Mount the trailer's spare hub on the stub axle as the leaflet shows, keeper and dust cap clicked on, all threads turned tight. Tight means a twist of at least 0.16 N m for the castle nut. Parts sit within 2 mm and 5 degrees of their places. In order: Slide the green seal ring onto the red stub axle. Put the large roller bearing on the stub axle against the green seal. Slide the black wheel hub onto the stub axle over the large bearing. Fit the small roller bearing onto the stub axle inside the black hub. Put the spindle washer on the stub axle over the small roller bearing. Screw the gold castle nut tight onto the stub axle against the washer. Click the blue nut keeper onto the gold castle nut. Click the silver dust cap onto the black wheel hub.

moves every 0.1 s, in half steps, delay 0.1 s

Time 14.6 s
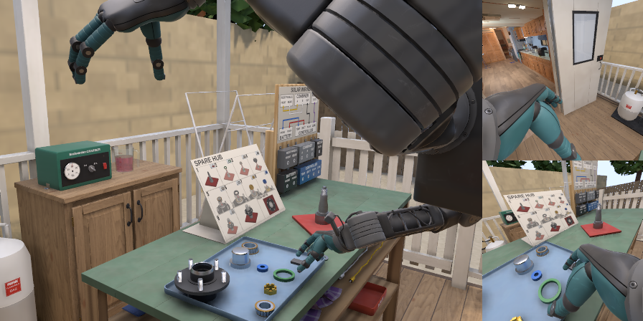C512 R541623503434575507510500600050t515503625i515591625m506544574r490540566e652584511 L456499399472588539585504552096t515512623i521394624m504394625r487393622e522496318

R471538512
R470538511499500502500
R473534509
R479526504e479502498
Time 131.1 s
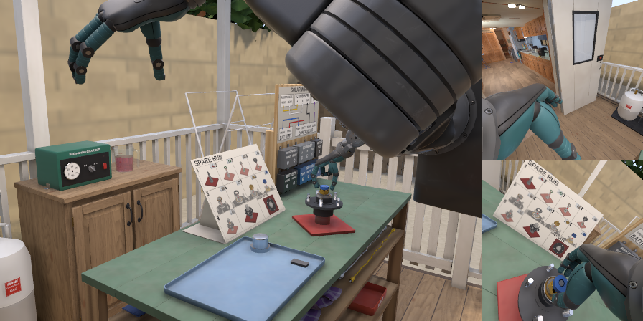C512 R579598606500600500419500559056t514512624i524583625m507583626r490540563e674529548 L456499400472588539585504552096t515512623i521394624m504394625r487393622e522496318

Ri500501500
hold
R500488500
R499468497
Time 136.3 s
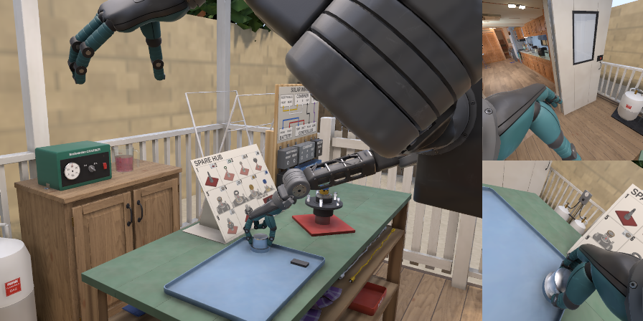C512 R517629550500600500406500535043t516518624i524576625m506576625r490541562e626551540 L456499400472588539585504552096t515512623i521394624m504394625r487393622e522496318

Rr500500497
hold
R500498500r500501497
R500490500
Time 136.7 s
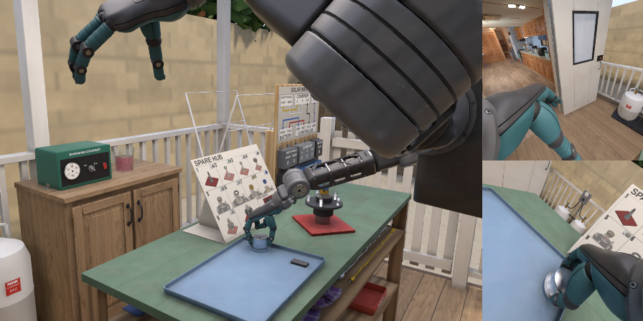C512 R517629550500600500406500535043t516518624i524576625m506576625r490541558e626551540 L456499400472588539585504552096t515512623i521394624m504394625r487393622e522496318

R500478500
R501464503r499501499
R506454507
R522444522500502500500
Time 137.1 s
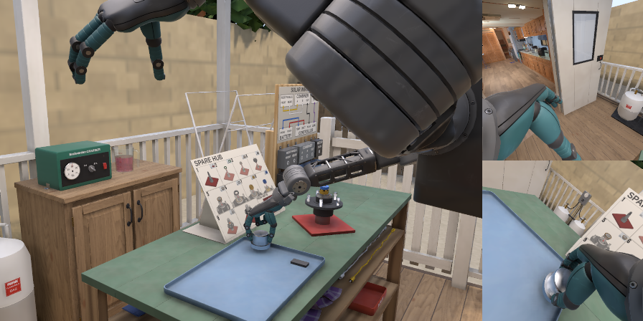C512 R518624550500600500406500535043t516518624i524576625m506576625r490542556e628548542 L456499399472588539585504552096t515512623i521394624m504394625r487393622e522496318

R543438539500506500500
R560440554500508500500
R568444562500508500500e568462525
R571446565500508500500e569462521
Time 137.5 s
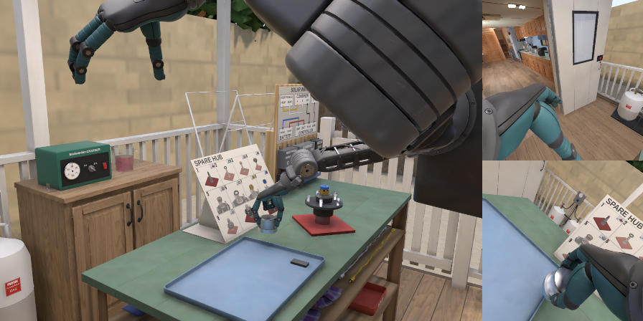C512 R527612559500600500408500539043t516518624i524576625m506576625r489542556e640542548 L456499400472588539585504552096t515512623i521394624m504394625r487393622e522496318

R571446565500510500500e569462517
R571448565500510500500
R571446565500508500500t502536488r500501499
R571446565498508499500
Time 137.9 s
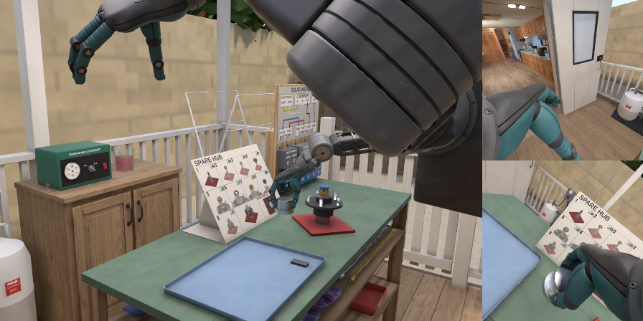C512 R542601572500600500411500545043t516518624i524576625m506576625r489542556e654535550 L456499399472588539585504552096t515512623i521394624m504394625r487393622e522496318

R571446565498510499500
R573452566500510500500
R575456567500510500500
R576466569500510500500e550474494
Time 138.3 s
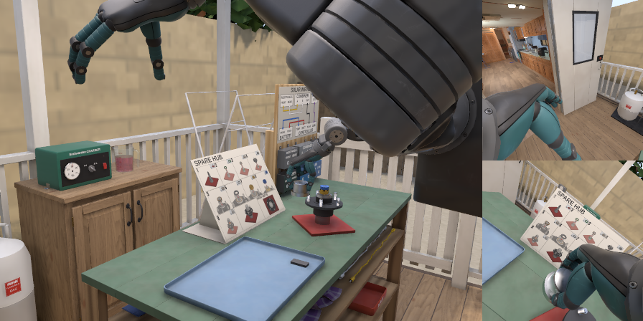C512 R557590586500600500414500551043t515518624i524576625m506576625r489543555e666529550 L456499399472588539585504552096t515512623i521394624m504394625r487393622e522496318

R577478572501510498500e546474493
R576498569501508498500
R570510562500508500500
R554516548500508500500
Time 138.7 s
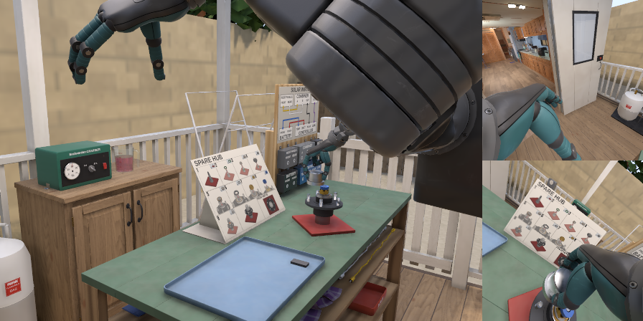C512 R572587600500600500417500556043t515518624i524576625m506576625r489543555e674526548 L456499400472588539585504552096t515512623i521394624m504394625r487393622e522496318

R536514534
R519510516
hold
hold
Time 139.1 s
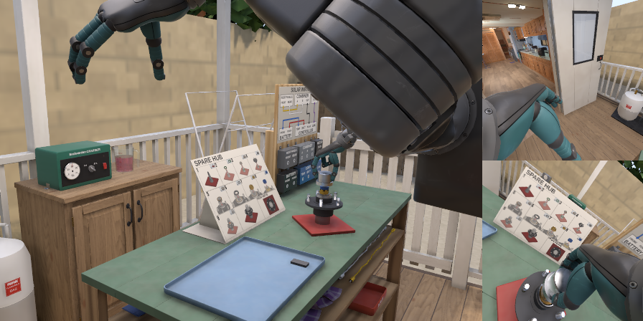C512 R579590606500600500419500559043t515518624i524576625m506576625r489543555e676526548 L456499399472588539585504552096t515512623i521394624m504394625r487393622e522496318

hold
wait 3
R499516502
R499530502
R500540500
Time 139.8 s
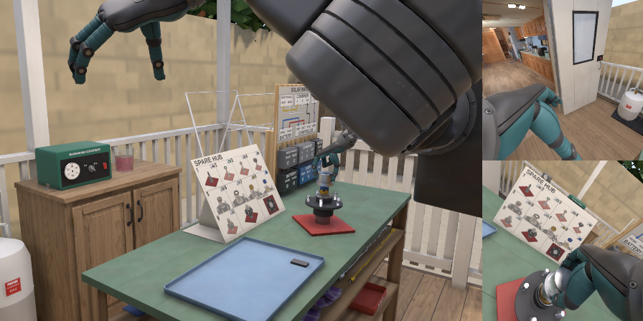C512 R579592606500600500419500559043t515518624i524576625m506576625r489543555e675527548 L456499400472588539585504552096t515512623i521394624m504394625r487393622e522496318

R498538499
R499530502
R500520500
R500512500
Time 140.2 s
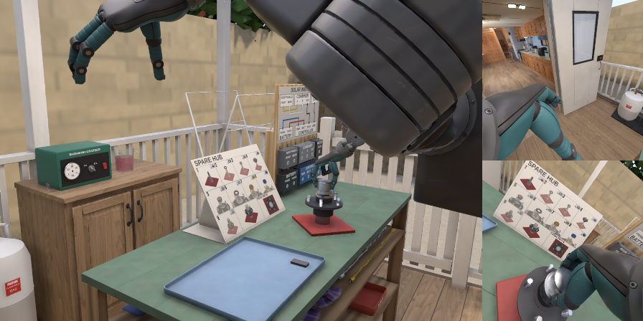C512 R579599606500600500419500559043t515518624i524576625m506576625r489543555e674530548 L456499399472588539585504552096t515512623i521394624m504394625r487393622e522496318

R500512500
R500512500
R501512498
R501510498
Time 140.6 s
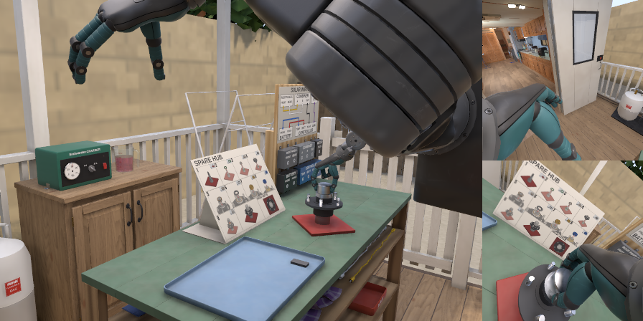C512 R579601606500600500419500559043t515518624i524576625m506576625r489543555e674530548 L456499400472588539585504552096t515512623i521394624m504394625r487393622e522496318

R503514497
R503518497
R504522495
R505524493
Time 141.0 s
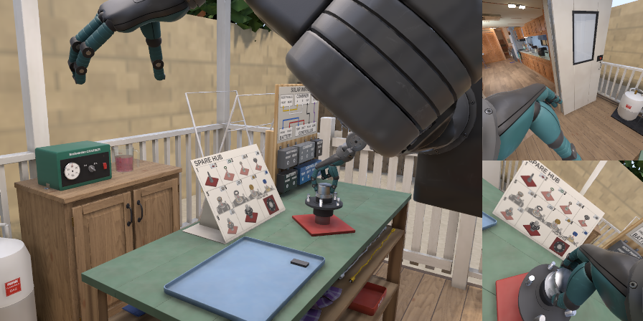C512 R579601606499600501419499559043t514517624i524575625m506575625r489543555e674531547 L456499400472588539585504552096t515512623i521394624m504394625r487393622e522496318

R507528494
R507534492
R507536492
R510538491
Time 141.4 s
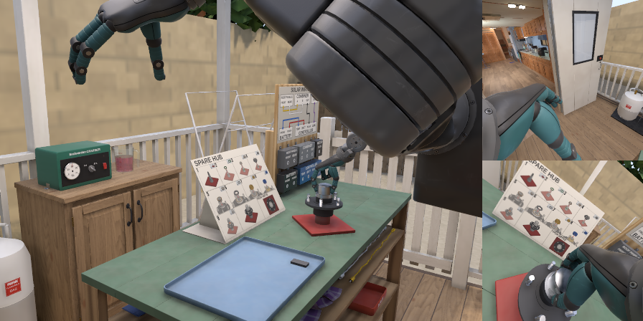C512 R579602606499600501419498559043t514517624i524574625m506574624r489543555e674531547 L456499400472588539585504552096t515512623i521394624m504394625r487393622e522496318

R510540491
R511540489
R511538489
R508530490
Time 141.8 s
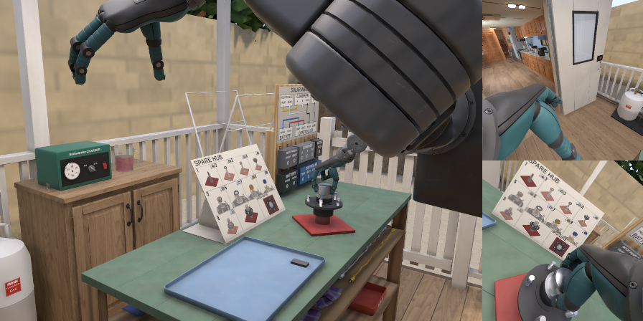C512 R579602606498600501419498559043t514516624i524574624m506574624r489543555e674531547 L456499400472588539585504552096t515512623i521394624m504394625r487393622e522496318

R507520492
R504510495e494492504
R501504496e494492504
R501502496
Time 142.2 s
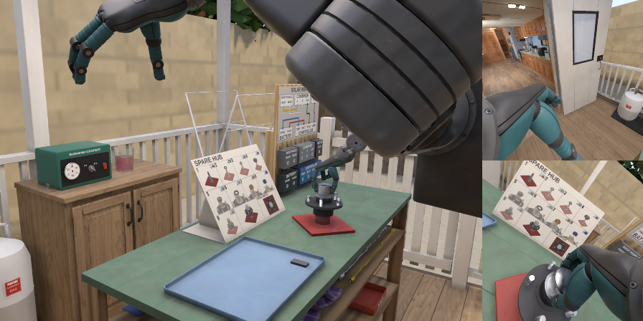C512 R579602606499600501419499559043t514516624i524574625m506574624r489543555e674530548 L456499400472588539585504552096t515512623i521394624m504394625r487393622e522496318

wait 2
Rt504531492i498486497m500486496
Rt503524495i499489498m500489497
Rt503520497i499491499m500491498
R501500496t502517497i499492499m500492498
R501498496t502514498i499493499m500493499
R501496496t501512498i499494499m500494499
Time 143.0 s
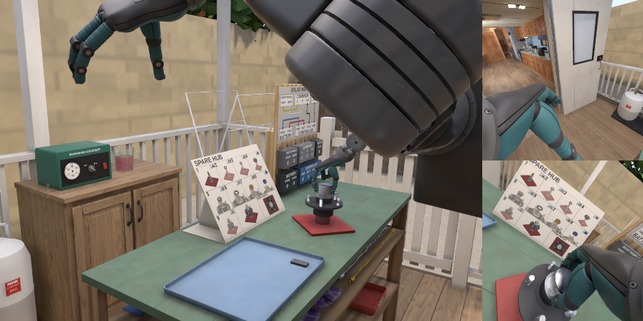C512 R579602606500600501419499559044t514516624i524575625m506575625r489543555e674530548 L456499400472588539585504552096t515512623i521394624m504394625r487393622e522496318

R501494498t501511499
R501496498t501510499i499494500
Rt501509499m500494499
Ri499494499
Rt501508499
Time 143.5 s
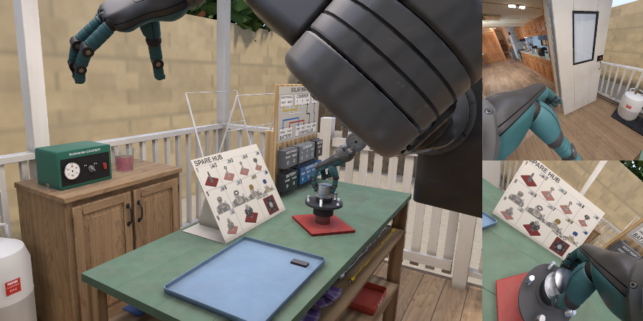C512 R579601606500600501419500559045t514516624i524576625m506576626r489543555e674530548 L456499400472588539585504552096t515512623i521394624m504394625r487393622e522496318

Rt501504499i500497499m500497499
Rt501500500i500500501m500499500
Rt500498500i500502500m500502500
Rt500496500i500504500m500504500
Rt500490500i500510500m500510500r500499503
Rt500488500i500513500m501514500r500499505
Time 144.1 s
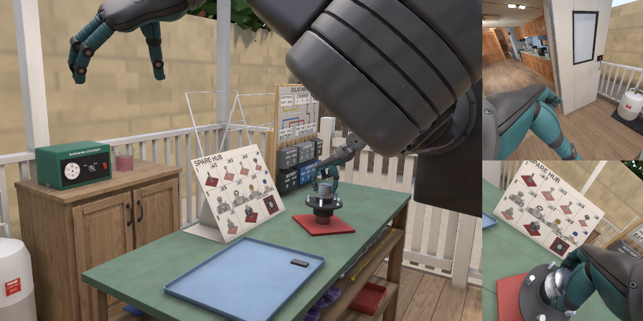C512 R579601606500600500419500559056t514511624i524582626m506582626r489543556e674530548 L456499400472588539585504552096t515512623i521394624m504394625r487393622e522496318

Rt501491500m501510500r500499505
Rr500499505
Ri499501500r501499505
Rr501499504
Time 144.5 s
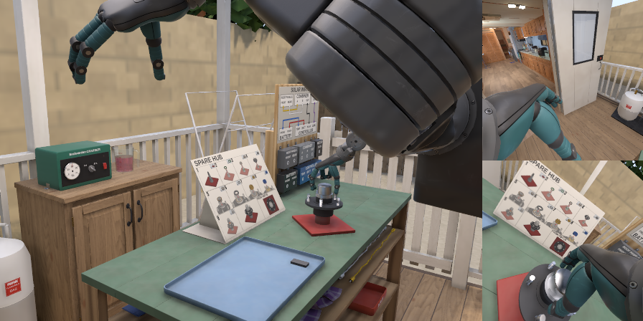C512 R579601606500600500419500559074t515502624i524591626m506591626r490541563e674530548 L456499399472588539585504552096t515512623i521394624m504394625r487393622e522496318

R500490500i500499500m500499500r500499503
R500470500
R501444496
R503424486
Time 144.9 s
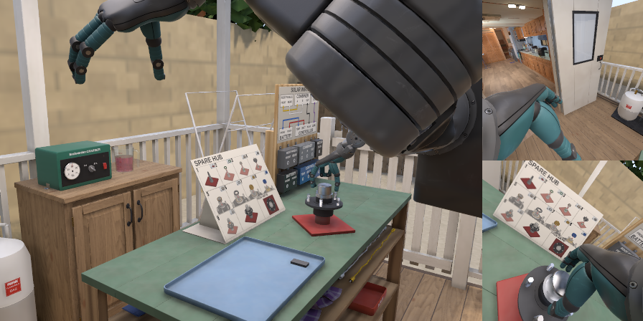C512 R579595606500600500419500559074t515502624i524591626m506591626r490540566e675528548 L456499399472588539585504552096t515512623i521394624m504394625r487393622e522496318

R506420468
R508434443
R512450427
R512458423
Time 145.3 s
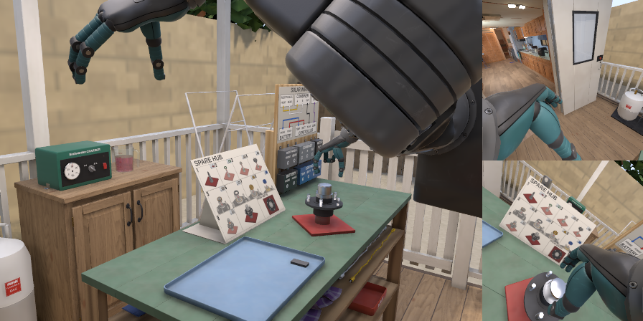C512 R581581595500600501419500559074t515502624i524591626m506591626r490540566e683523545 L456499400472588539585504552096t515512623i521394624m504394625r487393622e522496318

R510462433
R508470447
R505482465
hold
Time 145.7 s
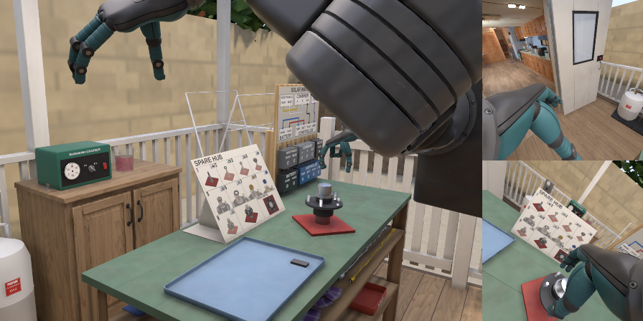C512 R583575584500600500419500559074t515502624i524591626m506591626r490540566e689520543 L456499399472588539585504552096t515512623i521394624m504394625r487393622e522496318

R500498496
hold
hold
hold
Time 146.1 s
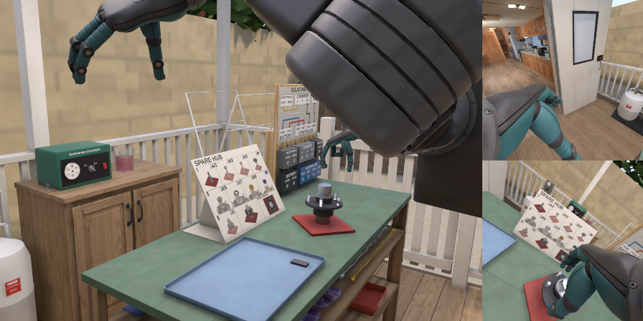C512 R583575584500600500419500559074t515502624i524591626m506591626r490540566e689520543 L456499399472588539585504552096t515512623i521394624m504394625r487393622e522496318

hold
hold
hold
hold
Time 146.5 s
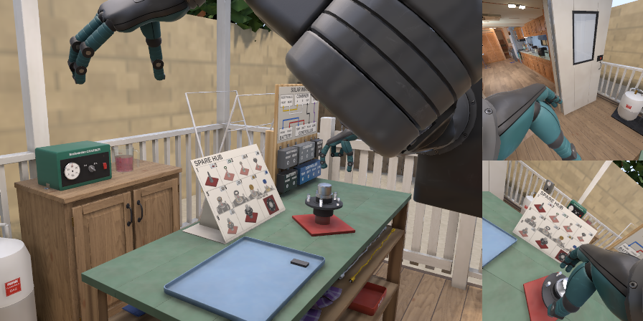C512 R583575584500600500419500559074t515502624i524591626m506591626r490540566e689520543 L456499400472588539585504552096t515512623i521394624m504394625r487393622e522496318

done
